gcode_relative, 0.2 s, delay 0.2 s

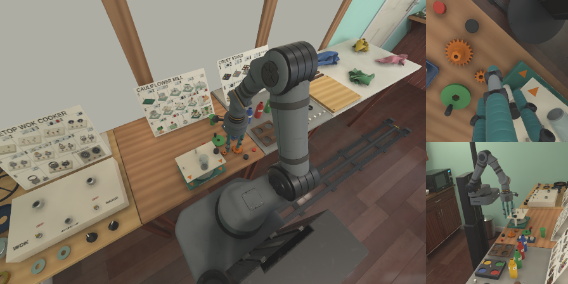R 342 -181 149, 0 1 -100, -99 14 0, 48. Base. Head -31 55. Camera 2 132 834, 49 -29 -82, -52 -86 0

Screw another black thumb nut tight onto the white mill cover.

G91 G1 X-9.5 Y-20.2 Z-12.7 A-0.5 B0.0 C22.5 S48.3
